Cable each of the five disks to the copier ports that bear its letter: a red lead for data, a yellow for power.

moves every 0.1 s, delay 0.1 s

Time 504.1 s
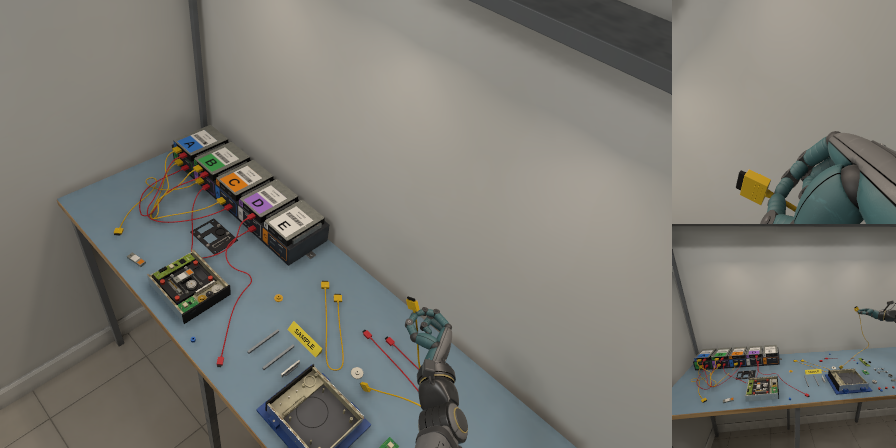C546 R558700394444505583583499556000t516531591i516543592m506537555e532678274

R503483498500514501500i501495497
R503486499500511500500t499505498
R502487499500510500500
R502484497501510500500m500500501
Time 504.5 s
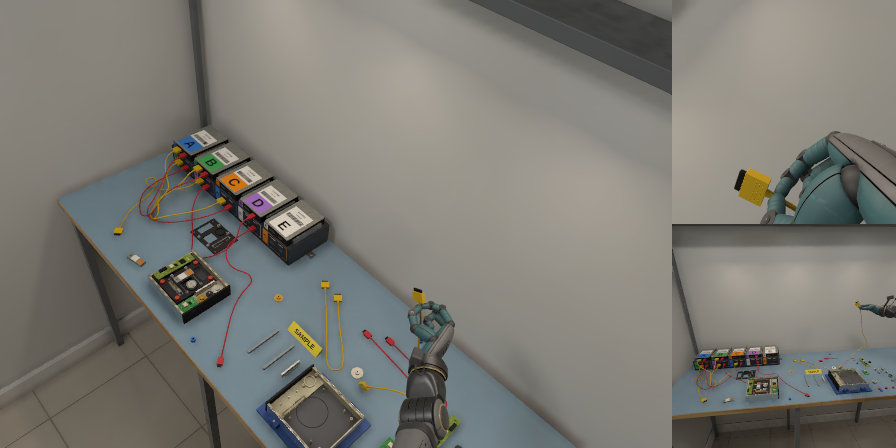C546 R559694393459505591591500542000t516531591i517543592m506537554e524676271

R502483496501509500500
R502485497501509500500e481499500
R503478497500515500500e454503510
R506470498499523500500
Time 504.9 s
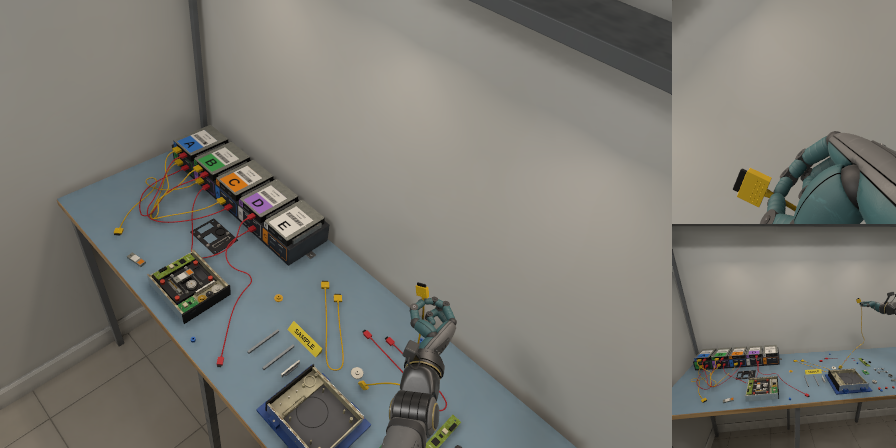C546 R560689392467504594594499533000t516531591i517543592m506537555e520675269

R506461500498530501500
R505460503497534501500
R505457504498531501500t499505497
R505450501500527500500t499506496i500494496m500500499e476517528
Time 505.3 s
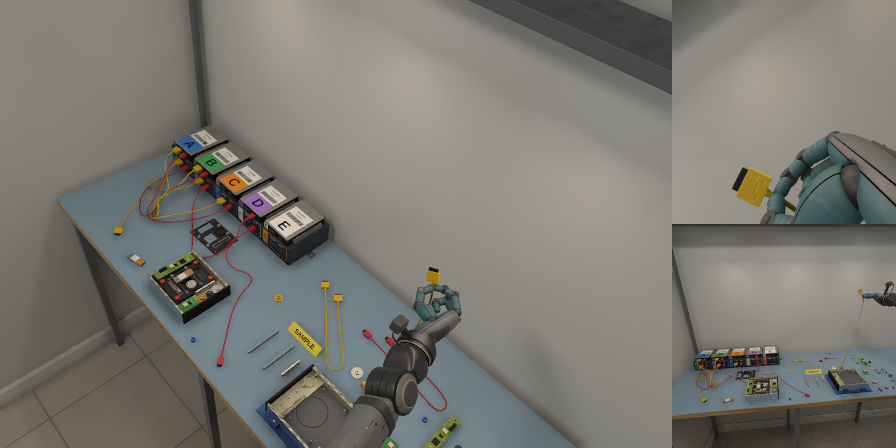C546 R562677392494505600600500506000t516531591i517543592m506537555e500679276

R504448501501523500500t499506497e495509522
R505450501503521499500t499504498i501496498e506505521
R505459502505523498500e503510528
R505472503508527496500e498519537
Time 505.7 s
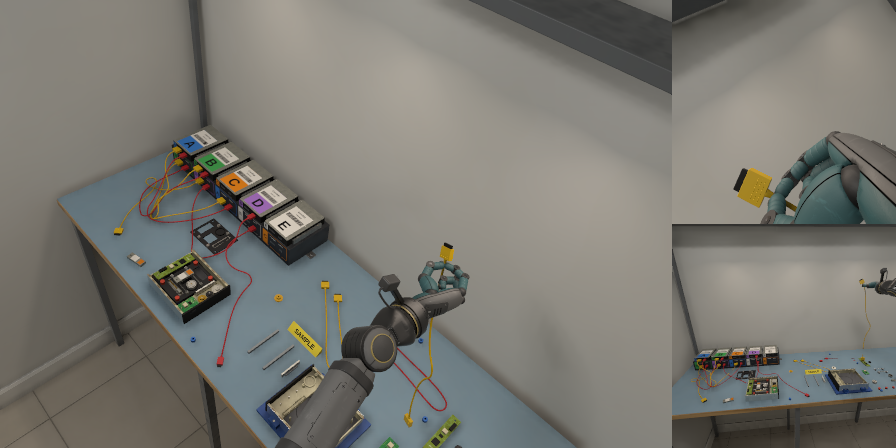C546 R564662393519505598598500481000t516531591i516543592m506537554e494683283

R502485502509530495500m500500501e495525541
R498494501510531495500e497527542
R494498499510529495500e500525537
R491500496509526495500e503523533
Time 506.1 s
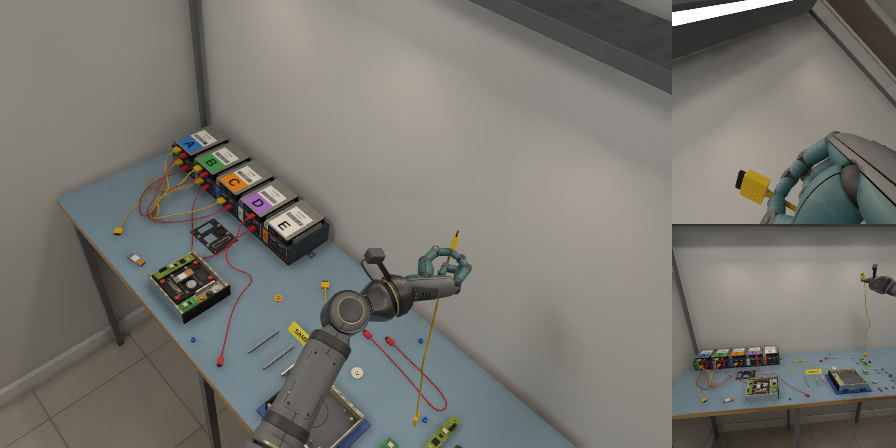C546 R565656393547495588588498453000t516531591i516543592m506537555e494689294

R489500495507522496500e503520528
R489500494506518497500e504518523
R491500495504513498500
R493501496503509499500
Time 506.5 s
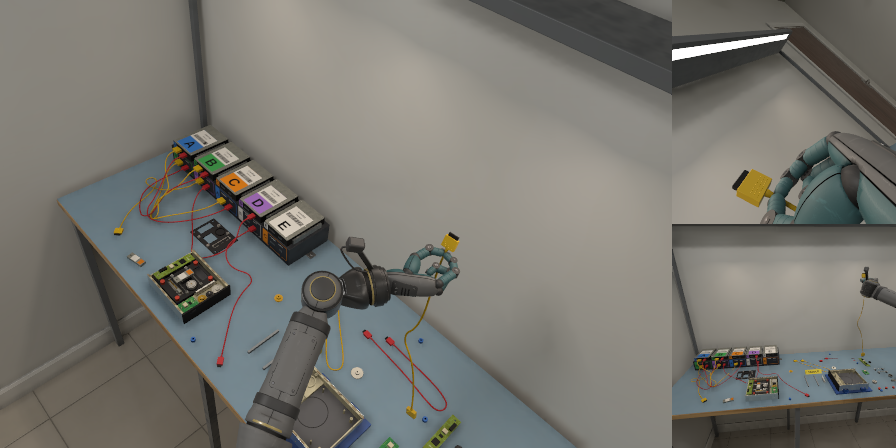C546 R562656391565487575575499434000t516531591i516543592m506537555e495695303

R496501497502506499500
R498500498
hold
R501499499
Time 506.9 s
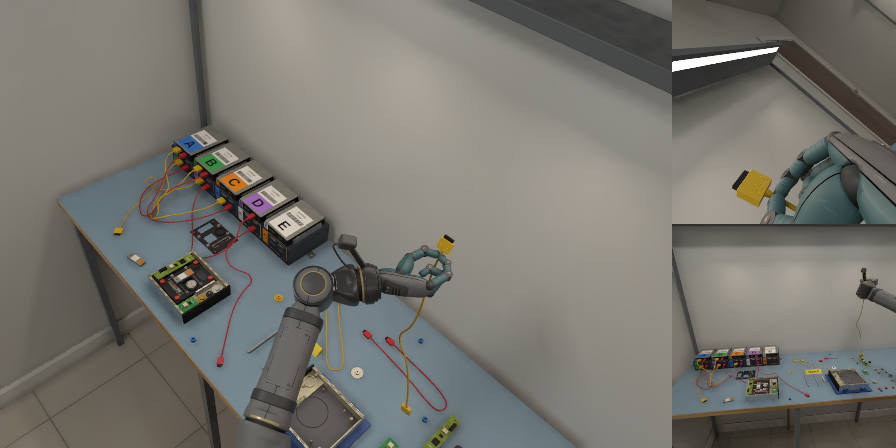C546 R560656390570484570571500429000t516531591i516543592m506537555e495698306

hold
hold
hold
hold
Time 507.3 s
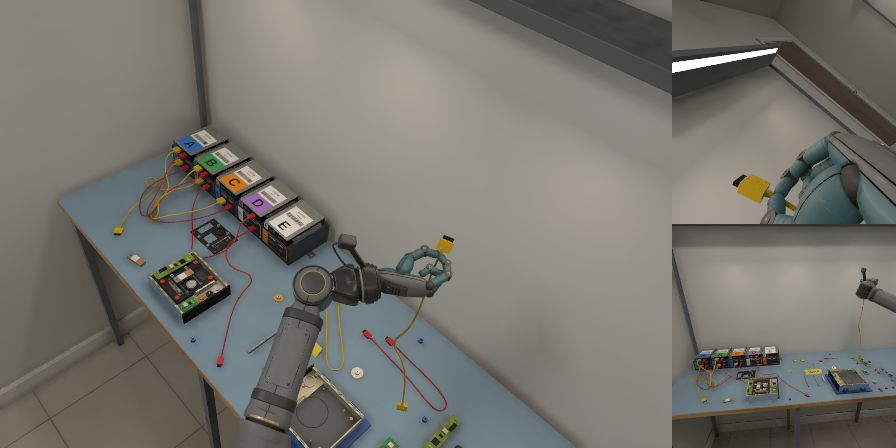C546 R560656390570484570571500429000t516531591i516543592m506537555e496698307

hold
R502500499
hold
hold
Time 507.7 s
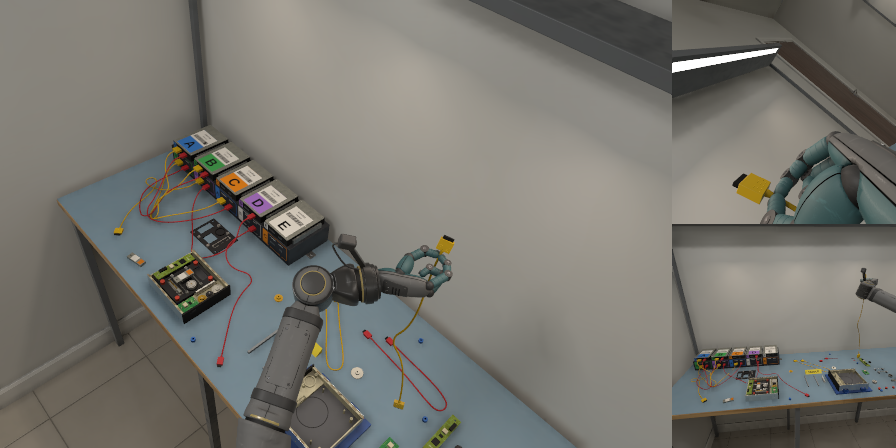C546 R560656390570484570571500429000t516531591i516543592m506537555e496698307

hold
hold
hold
hold
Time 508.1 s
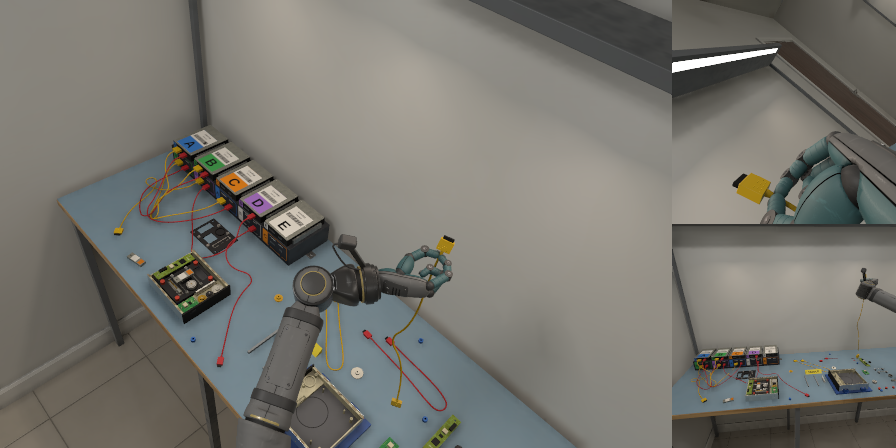C546 R560656390570484570571500429000t516531591i516543592m506537555e495698306

hold
hold
hold
hold
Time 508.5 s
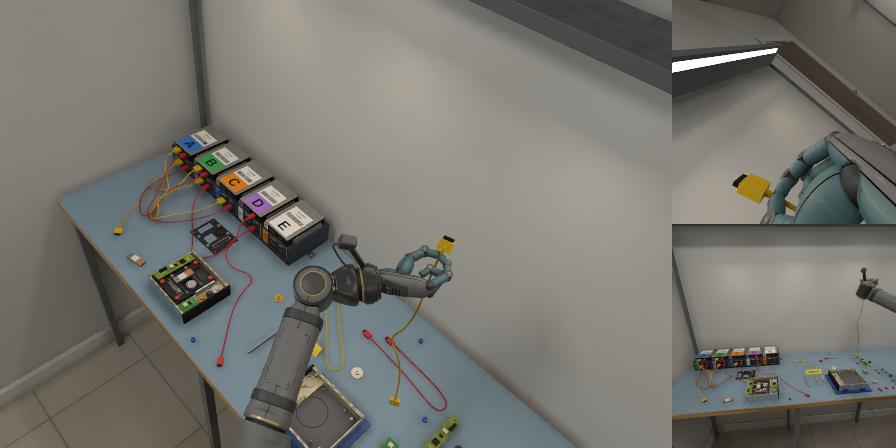C546 R560656390570484570571500429000t516531591i516543592m506537555e495698306

hold
hold
hold
hold
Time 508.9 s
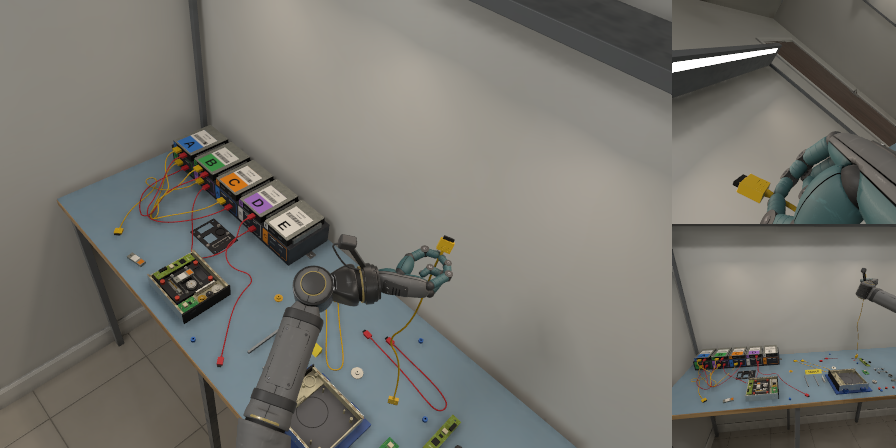C546 R560656390570484570571500429000t516531591i516543592m506537555e495698306

hold
hold
hold
hold
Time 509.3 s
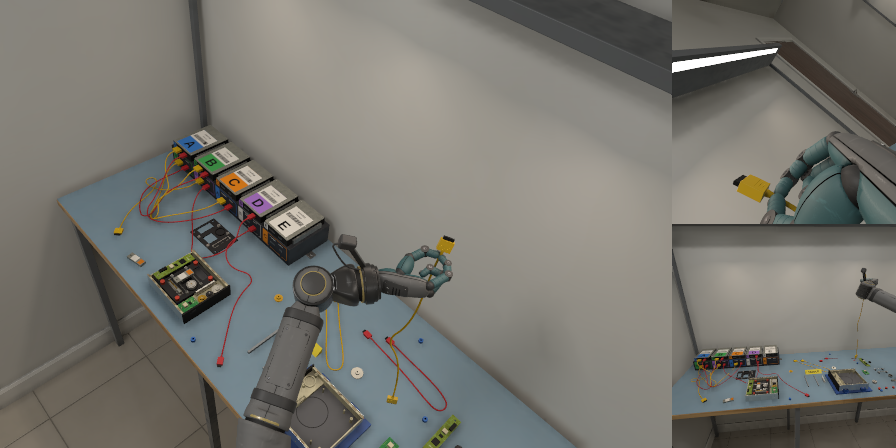C546 R560656390570484570571500429000t516531591i516543592m506537555e495698306

hold
hold
hold
R501499499
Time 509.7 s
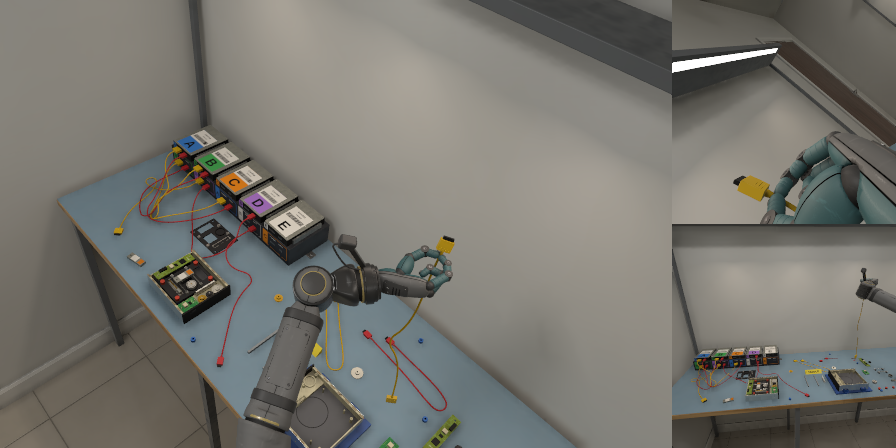C546 R560656390570484570571500429000t516531591i516543592m506537555e495698306

R498495497
R493487493500499500500
R486477487500498500500
R479466479500497500500
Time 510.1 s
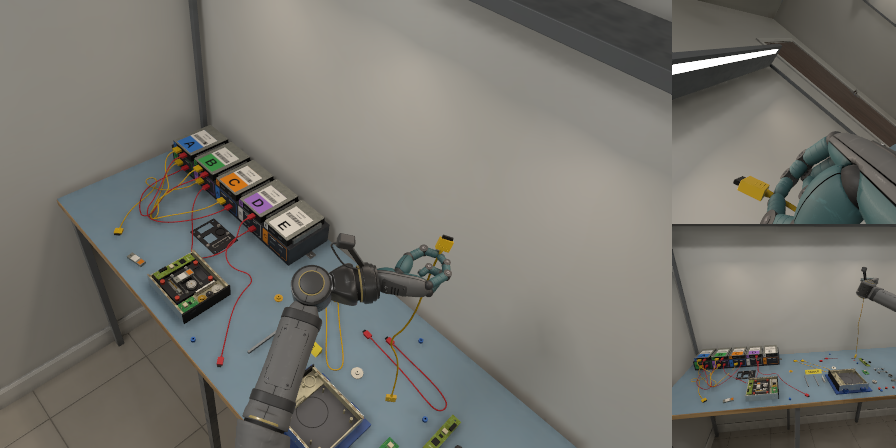C546 R559654390570484570571500429000t516531591i516543592m506537555e495698306

R473456471500496500500
R470449462500496500500
R471444454500496500500
R476443448500496500500
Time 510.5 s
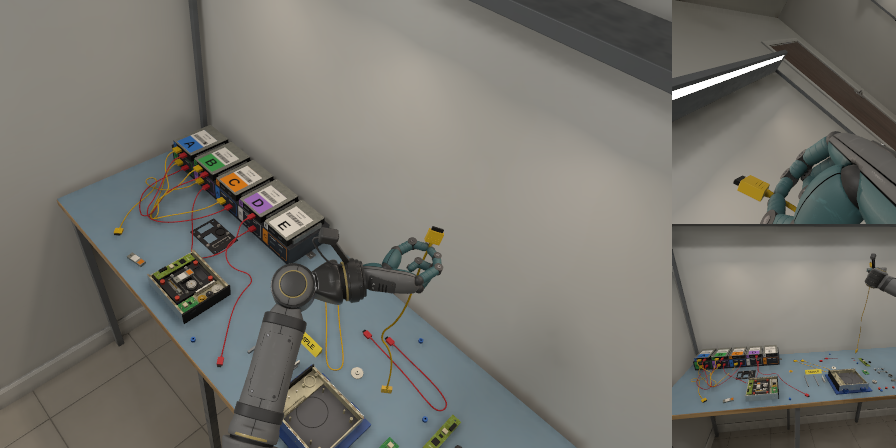C546 R550642381567484573574500432000t516531591i516543592m506537555e494693300

R484445444500496500500
R493450443500496500500e507475454
R502457445500496500500
R511466450500496500500t499505497i500495497
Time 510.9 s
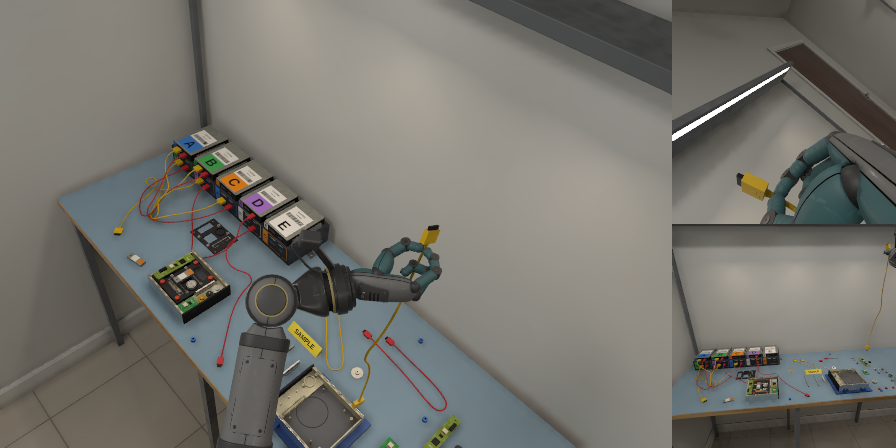C546 R544625365563484576577500436000t516531591i516543592m506537555e493686288

R519474457t499506497m500500499
R525482465500497500500t499505497e518485463
R531490472e519488467
R537497479500498500500m500500501e520490470
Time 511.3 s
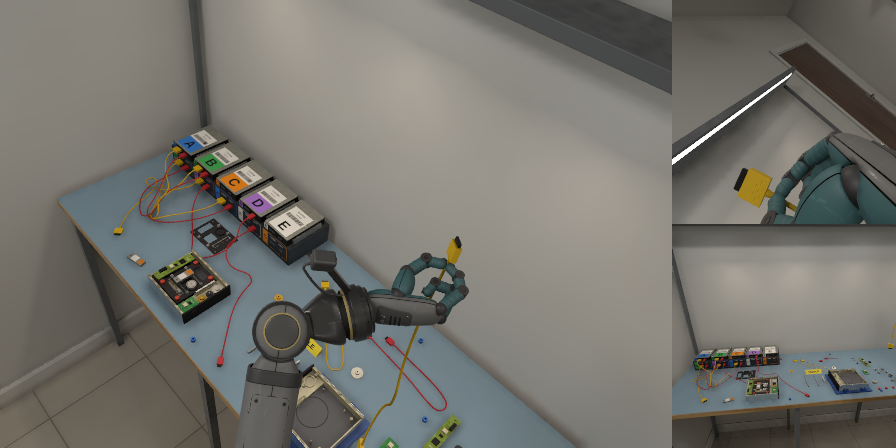C546 R549617352561484578579500438000t516531591i516543592m506537554e497680275

R549505483e518492474
R570514485500502500500e520493479
R582524492500505501500e529493487
R578532504500507501500e538493497
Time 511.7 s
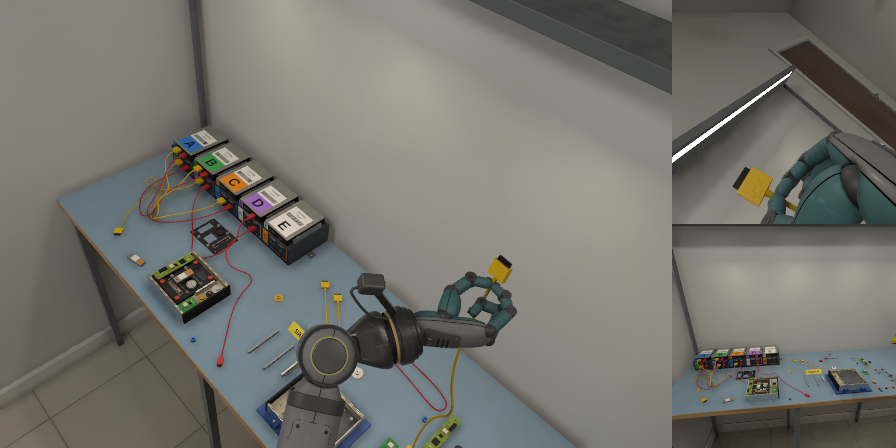C546 R564618346560484578579499439000t516531591i516543592m506537555e503677266

R561537518500507501500e543495507
R541538530500507500500e541498515
R525537537500506500500
R513536541500505500500
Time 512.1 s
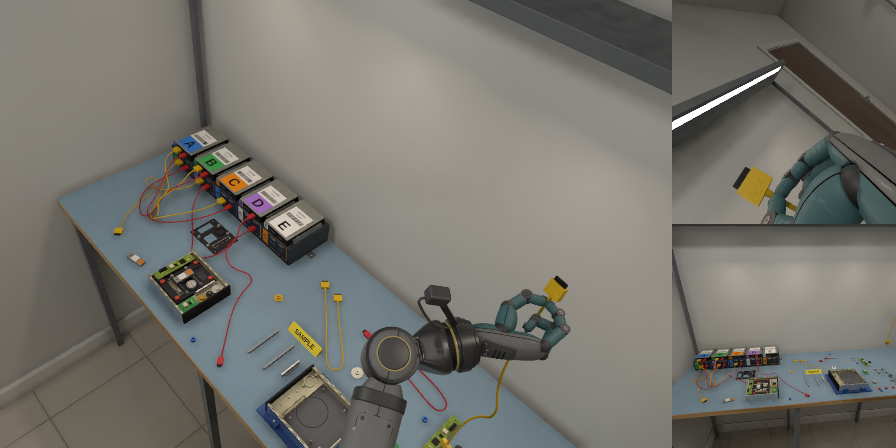C546 R582628350566485574574500433000t516531591i516543592m506537555e514675266

R504534542500504500500e521505532
R496532542500504500500e514507534
R488530542e506509536
R480527541500502499500e501510536
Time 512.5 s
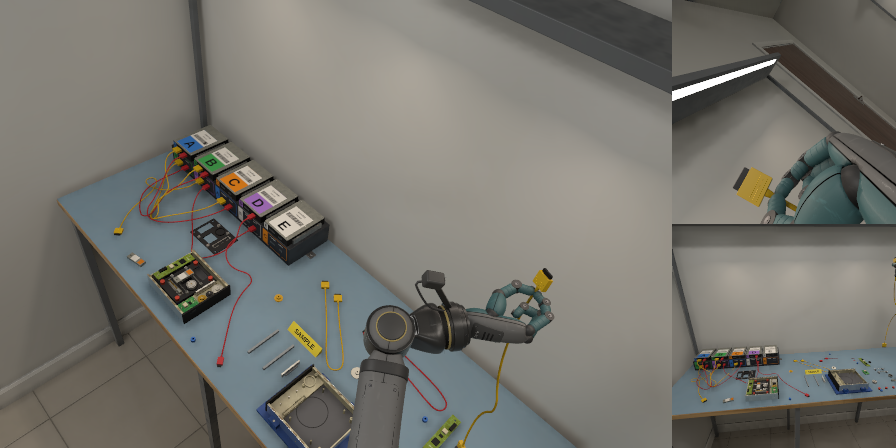C546 R585639362570485570571501430000t516531591i516543592m506537555e522676274

R475524539e497511535
R473520535e493511532
R472517532e491511530
R472513527e489511526
